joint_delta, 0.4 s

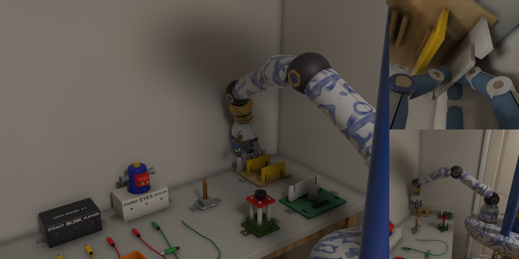R joints -25 53 -7 64 -15 54 4, 676 164 51, 25 -22 -94, 89 44 13, 1, tips 0 -11 147, 6 4 146, -6 4 146. Torso joints 472. Camera -577 492 639, 93 -11 -36, -13 -99 -4

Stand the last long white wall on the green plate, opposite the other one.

R500442502522501539485517t500522486i478485480m524484480
